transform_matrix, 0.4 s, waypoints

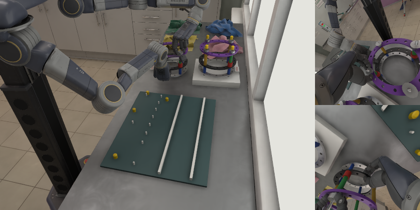R 496 211 52, 12 94 -31, -4 -31 -95, 0, tips 14 39 123, 23 54 125, 6 52 126, -10 43 56, -22 42 51. L 554 235 137, 0 0 -100, 74 67 0, 21, tips 15 -28 125, 23 -64 125, 5 -63 125, -10 -42 59, -21 -41 53. Base. Camera 548 -822 641, -9 78 -62, 100 8 -4
right matrix: 0.992 -0.035 0.117 0.496 -0.123 -0.306 0.944 0.211 0.002 -0.951 -0.308 0.052; gripper: 0.000; thumb: 0.014 0.039 0.123; index: 0.023 0.054 0.125; middle: 0.006 0.052 0.126; ring: -0.010 0.043 0.056; little: -0.022 0.042 0.051
left matrix: -0.675 0.738 -0.002 0.554 0.738 0.675 -0.001 0.235 0.001 -0.002 -1.000 0.137; gripper: 0.021; thumb: 0.015 -0.028 0.125; index: 0.023 -0.064 0.125; middle: 0.005 -0.063 0.125; ring: -0.010 -0.042 0.059; little: -0.021 -0.041 0.053
base: 0.000 0.000 0.000

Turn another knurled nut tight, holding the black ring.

right matrix: 0.992 -0.041 0.122 0.495 -0.129 -0.310 0.942 0.211 -0.001 -0.950 -0.313 0.052; thumb: 0.016 0.064 0.112; index: 0.022 0.045 0.122; middle: 0.004 0.028 0.107
left matrix: -0.845 0.534 0.005 0.554 0.534 0.845 -0.003 0.235 -0.006 0.000 -1.000 0.148; gripper: 0.035; thumb: 0.015 -0.021 0.124; index: 0.024 -0.071 0.125; middle: 0.005 -0.072 0.125; ring: -0.010 -0.040 0.062; little: -0.022 -0.041 0.054
